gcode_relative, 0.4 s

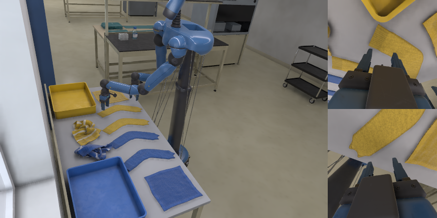R 304 -114 905, 0 -1 -100, 72 -70 1, 57. L 574 1 900, 0 0 -100, -58 -82 0, 57. Base. Camera 701 1779 2045, -29 -79 -54, -95 28 11

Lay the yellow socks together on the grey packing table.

T1 G91 G1 X-8.0 Y39.3 Z-12.8 A0.1 B0.0 C12.2 S49.0
T2 G91 G1 X9.3 Y-1.9 Z-9.2 A0.1 B0.4 C-9.4 S49.0
